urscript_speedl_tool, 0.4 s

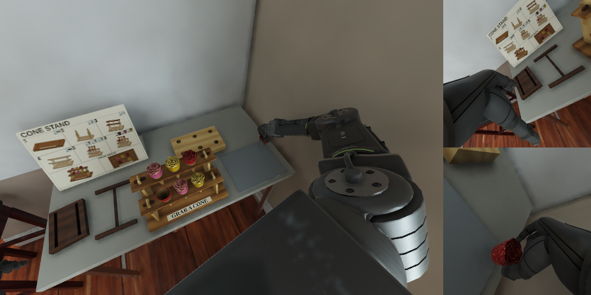R 228 689 615, 28 95 14, -44 0 90, 31, tips 13 9 104, 13 69 105, 5 37 59, -8 35 51, -18 34 47. L -471 511 -6, 0 100 0, 57 0 -82, 81, tips 13 10 103, 18 -89 104, 3 -89 105, -11 -90 102, -24 -88 86. Base. Head -34 52. Camera 774, 0 78 62, 100 0 0

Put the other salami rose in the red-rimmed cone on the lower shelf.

speedl(in_tool([0.013, -0.009, -0.010, -0.01, -0.01, -0.03]), a=5) # right
rq_move(205) # right
set_thumb([0.000, 0.000, 0.000]) # right
set_index([0.000, 0.000, 0.000]) # right
set_middle([0.000, 0.000, 0.000]) # right
set_ring([0.000, 0.000, 0.000]) # right
set_little([0.000, 0.000, 0.000]) # right
speedl(in_tool([0.000, 0.000, 0.000, 0.00, 0.00, 0.00]), a=5) # left
rq_move(0) # left
set_thumb([0.000, 0.000, 0.000]) # left
set_index([0.000, 0.000, 0.000]) # left
set_middle([0.000, 0.000, 0.000]) # left
set_ring([0.000, 0.000, 0.000]) # left
set_little([0.000, 0.000, 0.000]) # left
set_base([0.000, 0.000, 0.000])
set_head([0.00, 0.00])
